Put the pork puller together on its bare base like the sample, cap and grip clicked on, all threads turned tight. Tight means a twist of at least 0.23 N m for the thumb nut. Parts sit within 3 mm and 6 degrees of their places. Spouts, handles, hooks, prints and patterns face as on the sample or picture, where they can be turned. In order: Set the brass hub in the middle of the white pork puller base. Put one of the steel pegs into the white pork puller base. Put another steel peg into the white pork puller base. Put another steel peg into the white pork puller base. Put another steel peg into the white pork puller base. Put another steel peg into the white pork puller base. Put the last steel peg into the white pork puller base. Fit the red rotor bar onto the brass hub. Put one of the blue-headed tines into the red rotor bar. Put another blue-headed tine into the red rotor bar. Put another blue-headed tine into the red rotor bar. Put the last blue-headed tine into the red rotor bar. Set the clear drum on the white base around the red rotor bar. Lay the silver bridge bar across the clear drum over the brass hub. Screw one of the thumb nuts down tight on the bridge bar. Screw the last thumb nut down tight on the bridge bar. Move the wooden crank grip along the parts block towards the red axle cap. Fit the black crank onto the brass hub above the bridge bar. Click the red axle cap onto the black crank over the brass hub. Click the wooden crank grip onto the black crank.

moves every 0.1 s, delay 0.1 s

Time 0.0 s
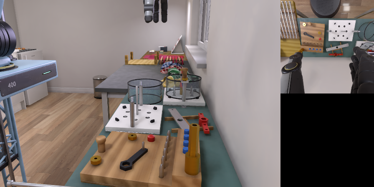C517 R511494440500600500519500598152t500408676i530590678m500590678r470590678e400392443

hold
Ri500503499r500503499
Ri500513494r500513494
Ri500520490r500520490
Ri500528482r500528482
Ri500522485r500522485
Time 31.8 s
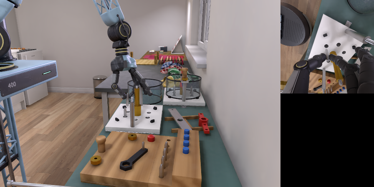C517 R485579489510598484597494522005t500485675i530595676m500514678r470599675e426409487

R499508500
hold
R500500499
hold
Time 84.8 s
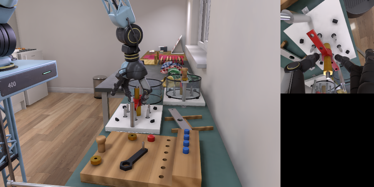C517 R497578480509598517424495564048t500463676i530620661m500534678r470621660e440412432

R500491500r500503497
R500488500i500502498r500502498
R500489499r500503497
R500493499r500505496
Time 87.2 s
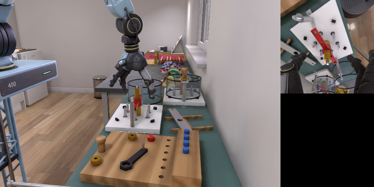C517 R497567479508598517424495564126t500423676i530624657m500572678r470623659e432407430

R506482491499500501500t500506500m500490500
R510482486499500501500t500507500m500489501
R513484482499501502500t500508500m500489501
R515487479499501502500t500508500m500488500
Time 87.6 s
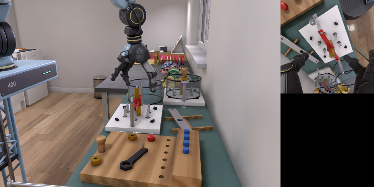C517 R501559474507599515424495565107t500430676i530624657m500560678r470623659e427405426

R516491476498501502500t500509500m500489500
R517493474498500501500t500509500m500489498
R518496474498500501500t500509500m500489493
R517498474498501502500t500509500m500488488
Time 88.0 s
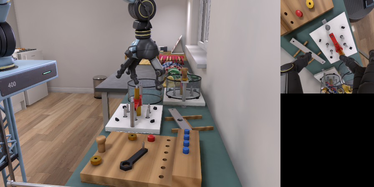C517 R508556463504599513424495565084t500439676i530624657m500546676r470623659e428407421

R517499474t500509500m500489485
R517500475498500501500t500509500m500490488
R517502475498500501500t500509497m500490493
R518504475498500501500t500510492m500490497
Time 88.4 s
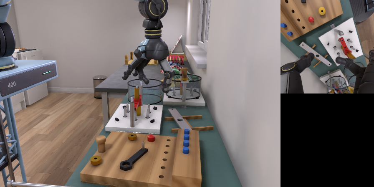C517 R515556451502599511425494566060t500449676i530624657m500532661r470623659e432410417

R518505474498501501500t500511487m500494499
R517505474499501501500t500511484m500496500
R516507475499500501500t500511488
R516508475498500501500t500509493
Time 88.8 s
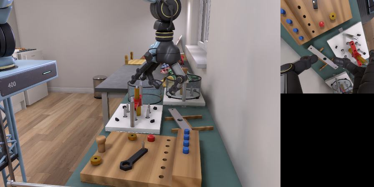C517 R523558440500600509425494566039t500463660i530624657m500526660r470623659e437415411

R517509475498501501500t500507498
R516510476498501501500t500506500
R516513476498501501500t500495504m500497499
R515514477t500503501m500499500r500502498
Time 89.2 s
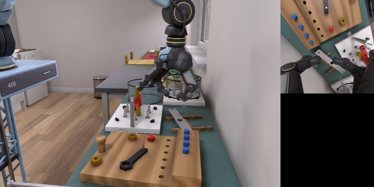C517 R530563429498600507426494567032t500470658i530624657m500525660r470623659e442422407

R514515479499500501500t500503500
R513516481499500501500m500501500e515515497
R512517483498500501500r500503497e514514498
R509517487m500501500e512514497
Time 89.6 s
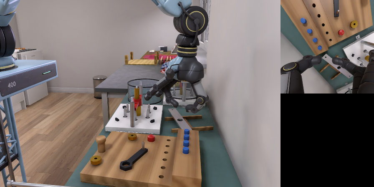C517 R536570421496600505426493567029t500472658i530624657m500525660r470622659e449429405

R506517489
R505515492
R503514496
R502512498
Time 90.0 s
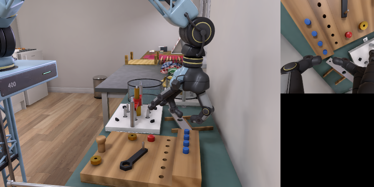C517 R538577417495600505426493567029t500472658i530624657m500525660r470622659e453434403

R501509498
R500506499
R500504499
R500503500
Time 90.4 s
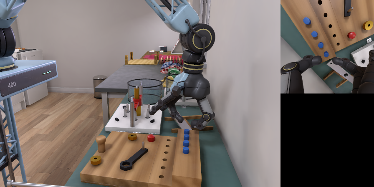C517 R538580416496600505426494568029t500472658i530624657m500525660r470622659e454436402

R500501500
hold
hold
hold
R500504500
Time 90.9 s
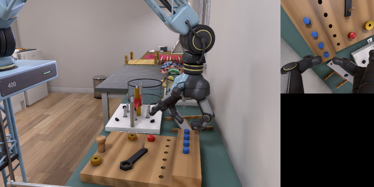C517 R538581416496600504426494567029t500472658i530624657m500525660r470622659e454436402

R499508500500501500500t500502500m500499500r500502498
R499513500t500505500m500495500
R500514500
R500512500t500504500m500495500
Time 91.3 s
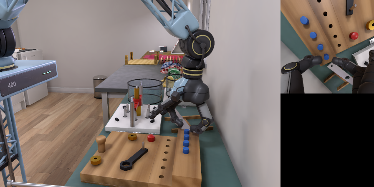C517 R538586416496600504427494568023t500476658i530624657m500522660r470622660e456439402

R500509501t500503500m500495500
Rt500503500m500495500
Rt500503500m500495500
R499501500t500503500m500495500
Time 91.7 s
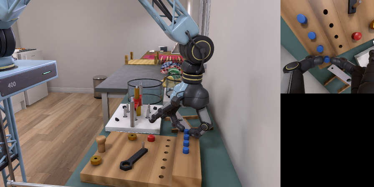C517 R538588416496600504427494568014t500479658i530624657m500517660r470621660e457440402

Rt500499499m500499499
R499501500500500501500t500501499i500497503m500496498r500501499
Rt500503498i500493506m500494496r500497503
R500501500i500493506r500493506
Rt500505499i500492506m500493497r500491507
